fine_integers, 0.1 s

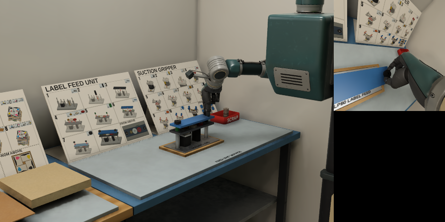R 544 -178 133, 1 0 -100, 76 -65 1, 11, tips 13 28 124, 15 63 125, 6 45 63, -10 43 56, -22 42 51. Base. Camera -529 1175 597, 67 -70 -26, -72 -69 0
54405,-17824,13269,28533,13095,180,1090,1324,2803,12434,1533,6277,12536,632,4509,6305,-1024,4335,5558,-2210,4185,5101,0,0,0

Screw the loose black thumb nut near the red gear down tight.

54345,-17948,13407,28502,13143,93,1230,1238,2788,12431,1533,6477,12536,625,4491,6327,-1036,4364,5529,-2127,4103,5092,-5,-7,-7
